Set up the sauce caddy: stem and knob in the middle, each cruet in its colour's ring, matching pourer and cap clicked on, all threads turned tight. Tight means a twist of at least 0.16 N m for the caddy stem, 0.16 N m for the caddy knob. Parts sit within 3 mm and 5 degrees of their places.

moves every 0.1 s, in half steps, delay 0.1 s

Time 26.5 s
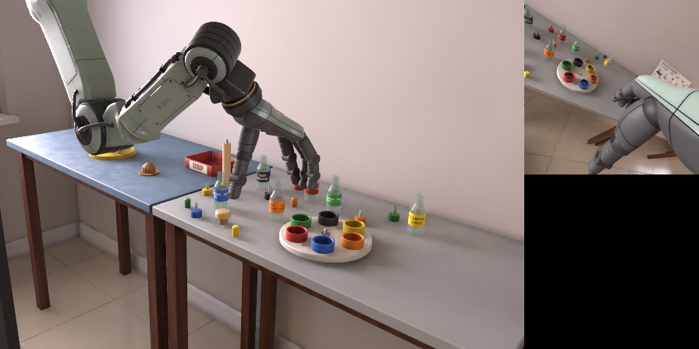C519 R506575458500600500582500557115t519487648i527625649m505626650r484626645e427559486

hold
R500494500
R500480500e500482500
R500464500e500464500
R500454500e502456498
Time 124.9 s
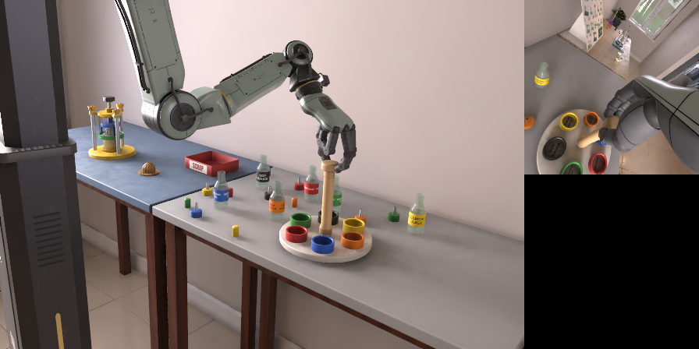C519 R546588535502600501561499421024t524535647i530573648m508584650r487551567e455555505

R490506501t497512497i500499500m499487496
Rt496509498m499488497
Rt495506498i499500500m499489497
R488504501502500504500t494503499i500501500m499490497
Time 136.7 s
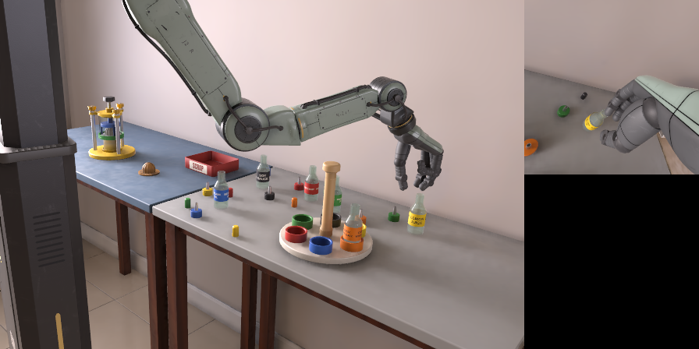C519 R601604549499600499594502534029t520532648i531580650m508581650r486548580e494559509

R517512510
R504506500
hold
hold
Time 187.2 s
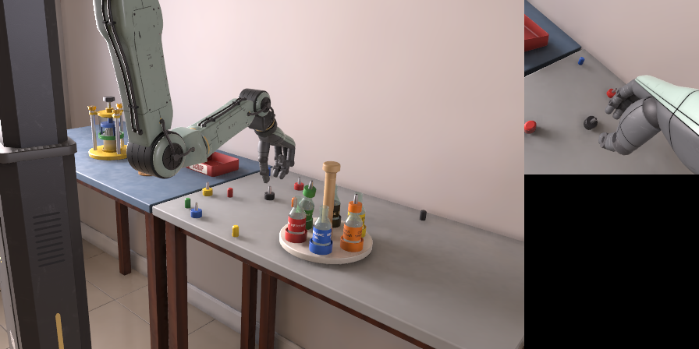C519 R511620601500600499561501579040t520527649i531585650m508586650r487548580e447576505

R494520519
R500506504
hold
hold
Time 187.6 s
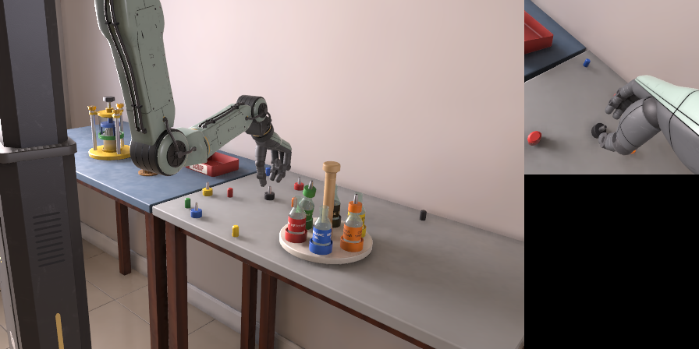C519 R510624605500600500561500579040t520527649i531585650m508586650r487548580e448576507

R500518498
R502534498502500498500t500502500i500498500m500498500
R502540498t500505500i500495500m500495500
R500538498i500495500
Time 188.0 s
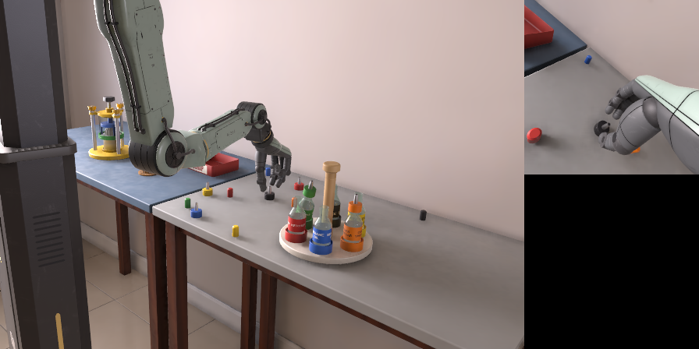C519 R510629605500600500561499579038t520528649i531584650m508585650r487548580e448576506

R500532500t500504500i500495500m500495500
R500522500t500504500i500495500m500495500
R500510500i500495500m500495500
Rt499500500i500495500m500498500
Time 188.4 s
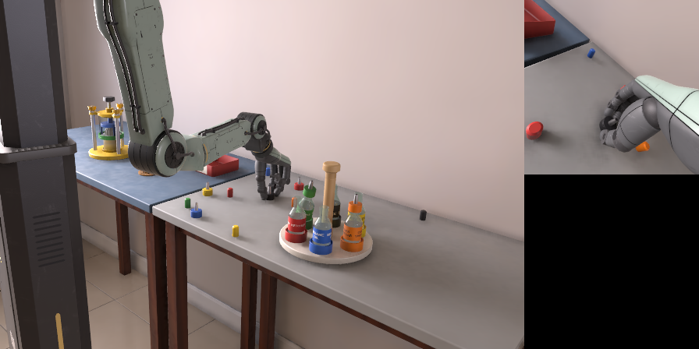C519 R510635605500600501561499579026t520533649i531578650m508578650r487548580e448576506

Rt500506499i499497499m500497499
Rt502520494i498492497m499491496r500501497
Rt504532489i498487495m499486494r500500496
Rt503525492i499489496m499489495
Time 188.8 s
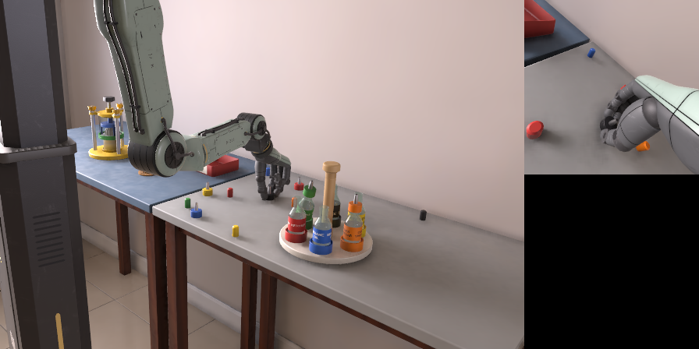C519 R510635605501600501561499579022t520535648i530576650m508577649r487549578e447576506

Ri498488496m500488495r500500497
Rr500500497
R500498500r500500497
R500488500t502525492r500501497
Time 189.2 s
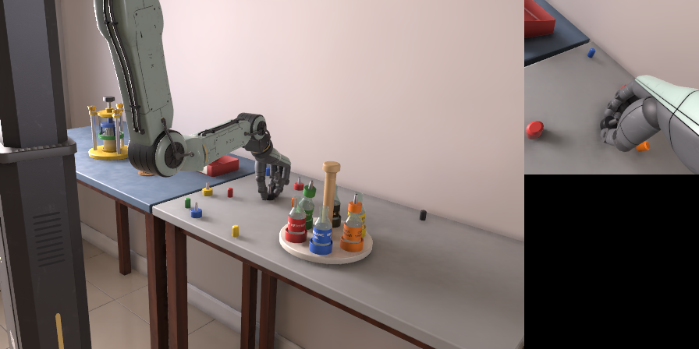C519 R510635605501600501561499579022t520535648i530575649m508576649r487549574e447576506

R502474496r500501497
R512466483500504500500t502526491m499488495r500501497
R524462466500510500500t503527491i499487496m499487495r500501497
R540452444502516498500
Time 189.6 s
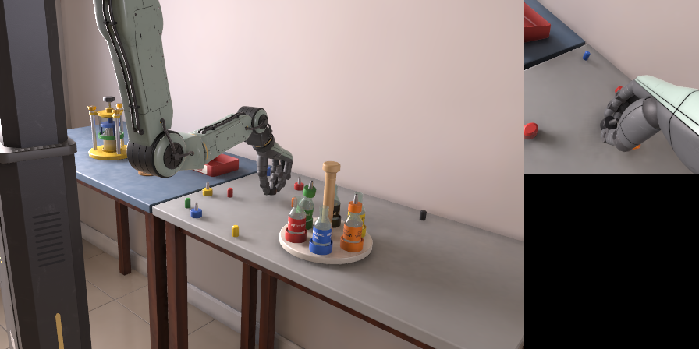C519 R512629602501600501563499578021t520535648i530575649m508576649r487550570e447576505

R552442427502522498500t503529490i498486496m499486495r500501498
R559438420500524500500t504533488i497485495m499484494r500502499
R559440418500522500500t504534487i497484495m499483493
R562440416500520498500i497483494
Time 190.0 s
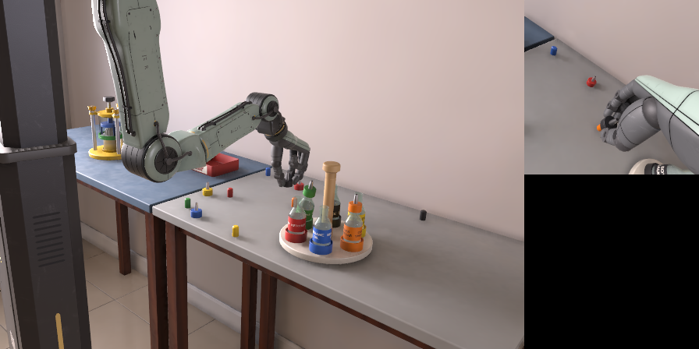C519 R524616586502600503575497567021t520536648i531575650m508576650r487552568e446577500

R562442416498518500500
R562446414498512500500
R564452413498510500500
R564464415498514500500
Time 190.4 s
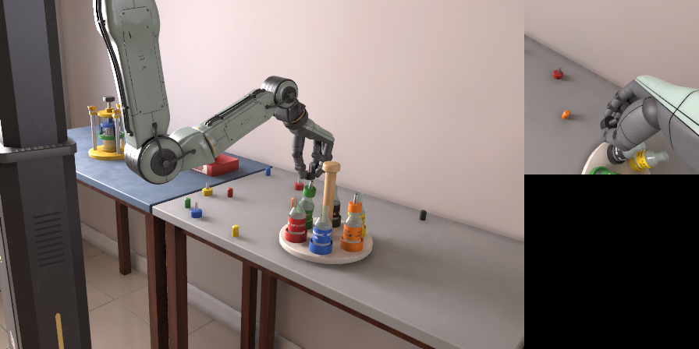C519 R537604567502600503582496558021t520536648i531575650m508576650r487552568e447577498

R559476422498516500500
R543492442498514500500
R526504467498510500500
R512506485498506500500
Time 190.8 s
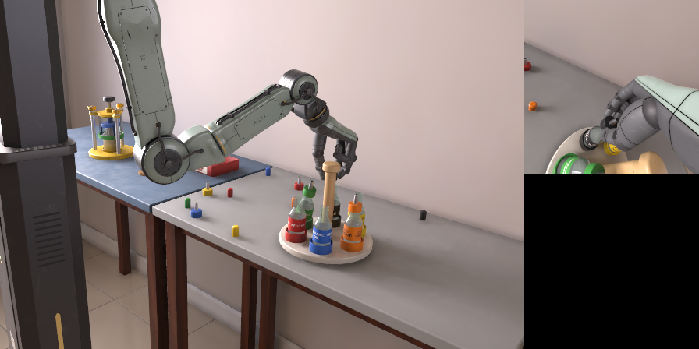C519 R548600552502600503587497549021t520536648i531575650m508576650r487552568e451576498

R504502496
hold
hold
R500506502498500504500
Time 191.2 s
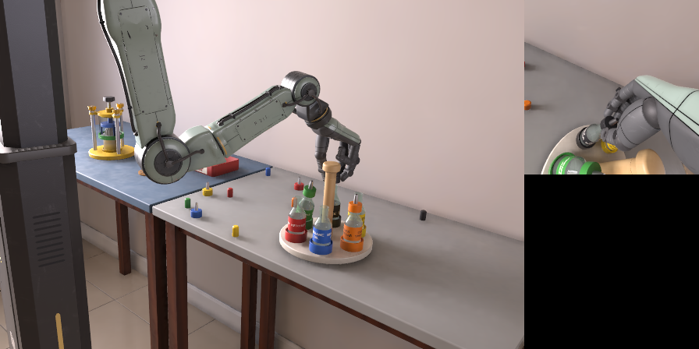C519 R550601551502600502588497547021t520536648i531575650m508576650r487552568e452576498

R502514504495500508500
R502522504
R502528502500500502500
R500534500
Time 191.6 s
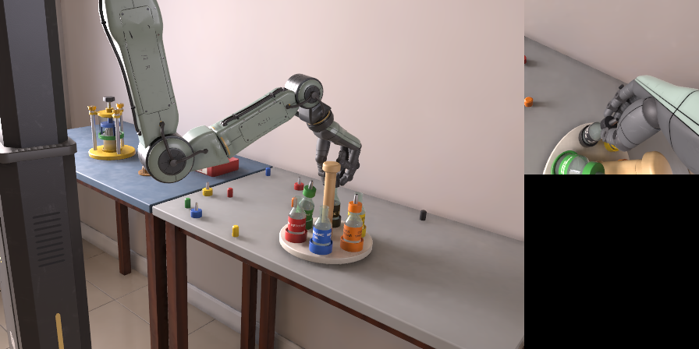C519 R550604552499600500588501547021t520536648i531575650m508576650r487552568e453576499

R498540498
R498534498
R498528500t503526491i498488496m500488496
R498510500t501509498i499496499m500496499
